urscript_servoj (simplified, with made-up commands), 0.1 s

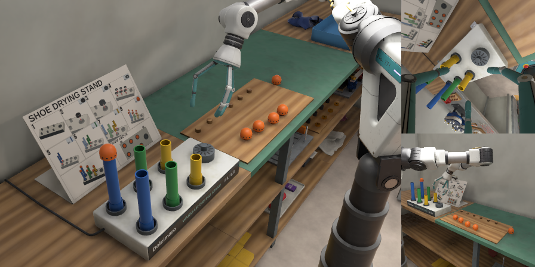R joints 51 99 -64 123 -75 46 38, 415 -296 1053, 37 41 -83, -90 40 -20, 101, tips 0 -57 200, 49 29 199, -49 29 199. Torso joints 440. Base. Camera 578 773 1742, -10 -80 -58, -99 12 1
servoj([0.8927, 1.7351, -1.1114, 2.1471, -1.3087, 0.8092, 0.6555])
rq_move(108)
set_thumb([0.000, -0.057, 0.200])
set_index([0.049, 0.029, 0.199])
set_middle([-0.049, 0.029, 0.199])
set_torso([0.440])
set_base([0.000, 0.000, 0.0000])

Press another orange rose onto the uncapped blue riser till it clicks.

servoj([0.9017, 1.8389, -1.1833, 2.1622, -1.3090, 0.8859, 0.5034])
rq_move(107)
